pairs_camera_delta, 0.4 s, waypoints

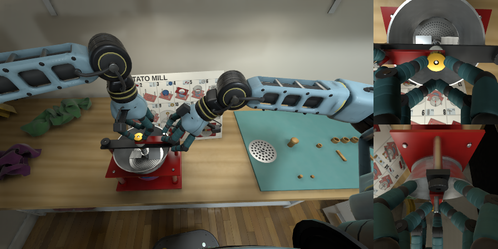R -49 36 436, -67 50 54, 4 76 -65, 50, tips 19 -33 131, 19 33 131, -19 13 131, -19 -13 131. L -142 21 437, 0 65 76, -100 3 -3, 18, tips 19 18 129, 19 -17 130, -19 -4 126, -19 5 126. Base. Camera 1410, 0 -65 -76

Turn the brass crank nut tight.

R: position x=+0 y=+0 z=+0 grip=+1 index index_x=+0 index_y=+1 index_z=+0 middle middle_x=+0 middle_y=+0 middle_z=+0 ring ring_x=+0 ring_y=+0 ring_z=+0 | L: position x=+14 y=+4 z=-4 rotation rx=-0.1 ry=+32.6 rz=+37.8 grip=-15 thumb thumb_x=+0 thumb_y=-29 thumb_z=-15 index index_x=+0 index_y=+43 index_z=-30 middle middle_x=+0 middle_y=+29 middle_z=-24 ring ring_x=+0 ring_y=-30 ring_z=-23 | base forward=+0 left=+0 turn_left=+0.0
